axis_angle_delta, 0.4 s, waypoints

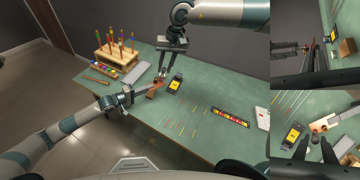R 562 -184 200, 2 2 -100, 17 98 2, 36. L 520 -120 114, 39 -92 -2, -1 1 -100, 6. Camera 132 -5 579, 62 -4 -78, -6 -100 0

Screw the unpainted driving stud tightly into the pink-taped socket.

right position: -0.1 0.0 0.0; rotation: 0.00 0.01 1.00 39.2
left position: -0.1 0.0 0.2; rotation: -0.85 -0.52 0.00 0.7; gripper: 0.0
